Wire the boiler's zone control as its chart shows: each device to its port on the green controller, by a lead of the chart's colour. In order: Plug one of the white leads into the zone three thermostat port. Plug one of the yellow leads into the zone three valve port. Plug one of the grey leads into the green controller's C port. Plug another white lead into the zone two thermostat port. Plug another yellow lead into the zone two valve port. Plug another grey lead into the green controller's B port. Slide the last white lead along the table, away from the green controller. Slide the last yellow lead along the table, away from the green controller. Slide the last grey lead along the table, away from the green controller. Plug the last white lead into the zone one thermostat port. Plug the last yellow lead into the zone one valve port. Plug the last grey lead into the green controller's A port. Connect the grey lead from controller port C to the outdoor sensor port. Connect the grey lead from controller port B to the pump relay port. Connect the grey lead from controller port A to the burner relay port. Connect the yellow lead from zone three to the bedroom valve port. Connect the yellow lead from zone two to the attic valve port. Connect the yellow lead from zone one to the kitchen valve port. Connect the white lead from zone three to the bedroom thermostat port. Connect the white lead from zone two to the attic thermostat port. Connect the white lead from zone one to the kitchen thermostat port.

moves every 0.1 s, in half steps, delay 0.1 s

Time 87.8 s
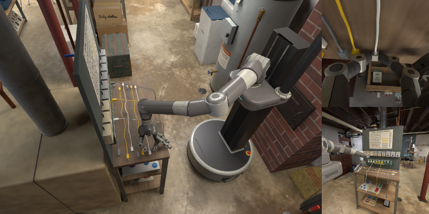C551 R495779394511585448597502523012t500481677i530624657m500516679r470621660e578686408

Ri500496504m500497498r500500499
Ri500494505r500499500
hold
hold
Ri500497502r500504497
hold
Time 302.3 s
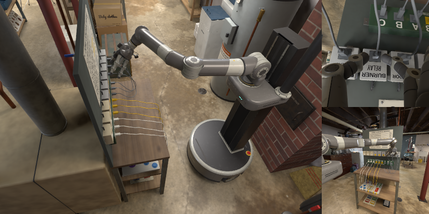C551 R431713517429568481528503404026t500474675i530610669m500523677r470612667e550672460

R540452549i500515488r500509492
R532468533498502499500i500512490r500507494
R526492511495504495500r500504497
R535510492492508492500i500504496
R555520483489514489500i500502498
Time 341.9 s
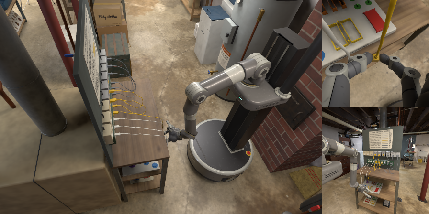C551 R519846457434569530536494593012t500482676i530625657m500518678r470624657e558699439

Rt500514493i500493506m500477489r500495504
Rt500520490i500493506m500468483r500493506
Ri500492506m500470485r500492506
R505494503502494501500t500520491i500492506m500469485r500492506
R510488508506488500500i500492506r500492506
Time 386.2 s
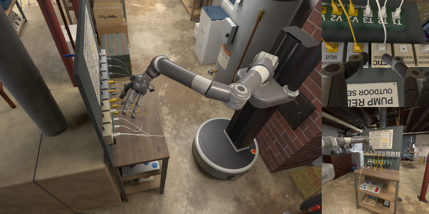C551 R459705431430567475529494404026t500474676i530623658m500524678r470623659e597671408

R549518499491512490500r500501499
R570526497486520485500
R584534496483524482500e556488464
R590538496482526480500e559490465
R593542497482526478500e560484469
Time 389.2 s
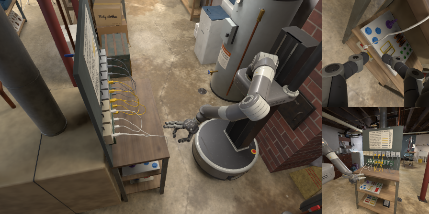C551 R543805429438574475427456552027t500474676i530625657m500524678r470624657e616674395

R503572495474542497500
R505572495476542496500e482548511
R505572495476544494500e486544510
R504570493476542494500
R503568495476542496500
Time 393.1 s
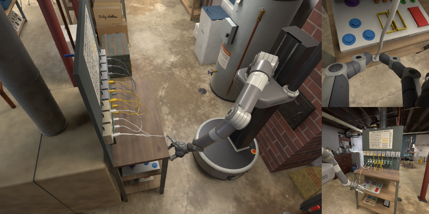C551 R527845422430570514513493599013t500481676i530625657m500517678r470624657e609704403

Rt500508497i500497503m500487495r500497503
Rt500515493i500494505m500475488r500493506
Rt500521490i500493506m500468483r500493506
R501500502500498500500i500492506m500470484r500492506
R505494505502494499500t500521490i500492506m500469484r500492506
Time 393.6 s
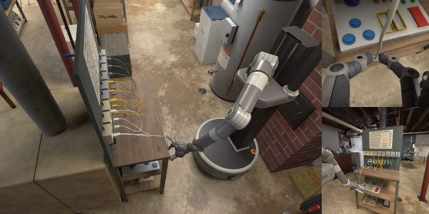C551 R527845422430570514513493599009t500483675i530620661m500515677r470619662e609704403

R511488509506490500500i500492506r500492506
R521476515513480501500i500492505r500492505
R531466521516468500500i500492505r500492505
R538458527520460499500i500492505r500493504e512466484
R544452531523456500500i500492505r500493504
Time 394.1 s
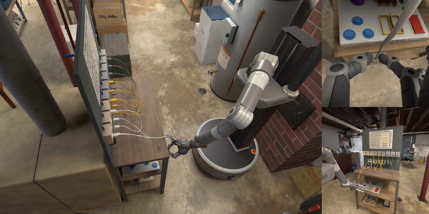C551 R532840425428569509496484599008t500483675i530607670m500515677r470607670e610700401

R543450530525454501500i500492504r500494503
R537448527525454499500
R523442525525454499500i500496502r500496502
R512436522525454501500i500497501r500496502e510466491
R505432517523454500500e510462491
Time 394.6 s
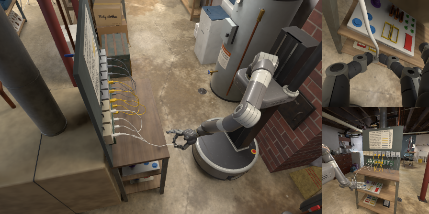C551 R542825432428569493455462581008t500483675i530597675m500515677r470599675e614690397

R497428513523454500500
R493428512525454501500
R493426512525454501500
R493426512525456499500
R492426510523456500500e510460497
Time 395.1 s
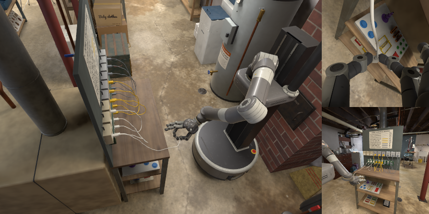C551 R542806435435573479427447543008t500483675i530595676m500515677r470596676e616678395

R492426510523454500500e513468496
R492426510525454499500e510462499
R491426511525454499500e510462499
R491426511525454499500e514470498
R492426508523454500500e512470499
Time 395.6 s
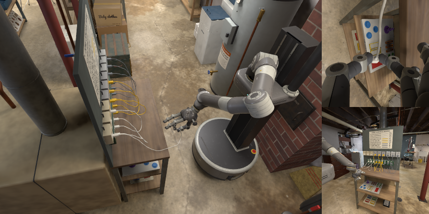C551 R541785438447580470418443494008t500483675i530595676m500515677r470596676e619667395

R491426507523454500500e514476498
R481428499524458504500e523484494
R468430490524462506500e525492493
R452434478524464510500e528500488
R437438468523468514500e524510489
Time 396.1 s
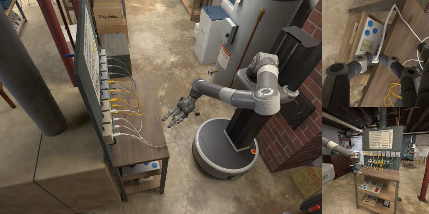C551 R537765439458586470431449448008t500483675i530595676m500515677r470596676e625661393

R429438461521472517500e520516490
R426438456520472519500e514524492
R424440457520474521500e511526493
R422440457520474521500e505524495
R423440455520472519500e492520500
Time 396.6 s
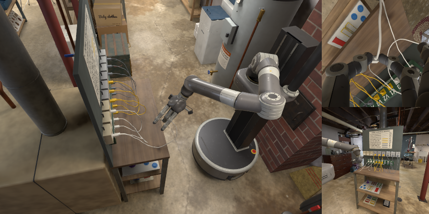C551 R517747429453585476458454421008t500483675i530595676m500515677r470596676e629666391

R424440457520472519500e488522501
R424442459520474521500e486528502
R424448459520472521500e475524507
R422460459518472522500e471530508
R421470464518474522500e464536512
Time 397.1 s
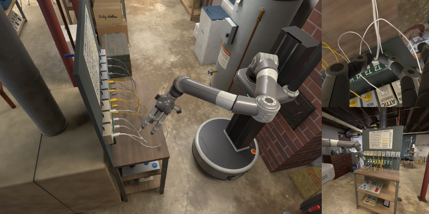C551 R496731416444580479490468406008t500483675i530595676m500515677r470596676e625672392

R421482464520472519500
R422490466520472519500
R427492470516476520500
R439496475513480517500e466542520
R458496483510486512500e473534516
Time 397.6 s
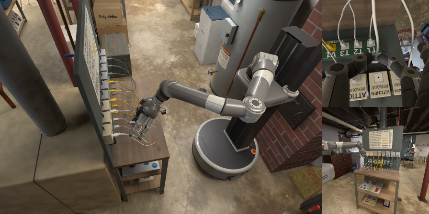C551 R474726407436574478519487403008t500483675i530595676m500515677r470596676e613680396

R475500490505490509500
R489500497
hold
hold
R500500500
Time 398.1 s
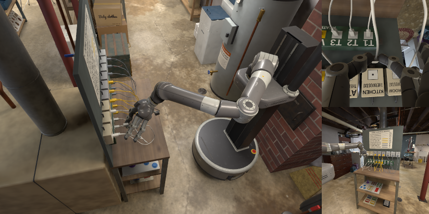C551 R467726404434571476527494404008t500483675i530595676m500515677r470596676e609685399

R498498501
R492490500501498502500
R483480498
R470470496499498502500
R461464494499496502500
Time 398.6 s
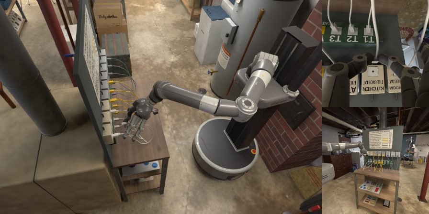C551 R464723403433570476528494404008t500483675i530595676m500515677r470596676e608684400

R466474497499496502500
R477486498
R489494497
hold
hold
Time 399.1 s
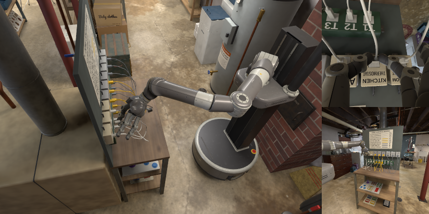C551 R457718402433569474530494405008t500483675i530595676m500515677r470596676e601680404

hold
R498500501
R494502500
R489502499
R487500499
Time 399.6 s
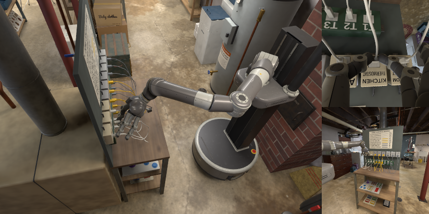C551 R457718402432569474530494405008t500483675i530595676m500515677r470596676e601680405

R487498497
R487500497
R482500497e484506511
R481500497e481508515
R479498498
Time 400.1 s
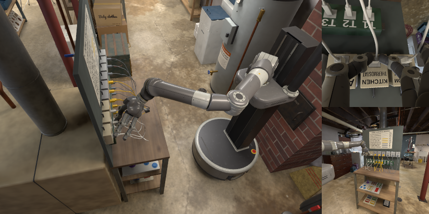C551 R454718402433569474530494405008t500484675i530595676m500515677r470596676e598681407

R478500496
R483502498
hold
hold
R496500499
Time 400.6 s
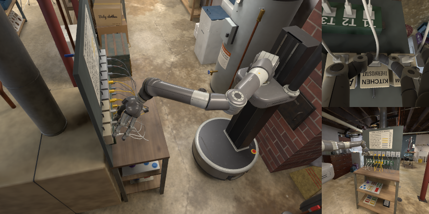C551 R453718401433569474531494405008t500484675i530595676m500516677r470596676e596681408

R505502503
R505502503
hold
R503500503
hold
R501500502
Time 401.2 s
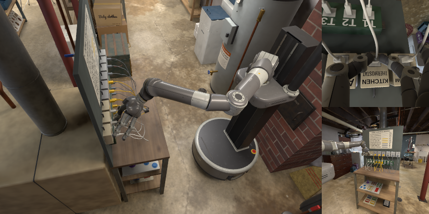C551 R453718401432569474530493405008t500484675i530595676m500515677r470596676e597681407

R492500500
R483500498
R483500498
hold
R494500500t500513494i500507497m500477489r500504498
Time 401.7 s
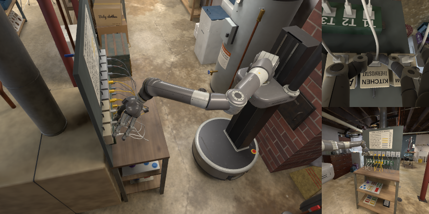C551 R453718401433569474531494405008t500484675i530595676m500516677r470596676e596681408

R500500500t500501499i500517491m500493497r500510494
R501500502t500492501i500522487m500505500r500522487
R501500502t500491501m500507501r500520487
R502496501t500491501i500514489m500507501r500515489
R509490504t500496501r500505496
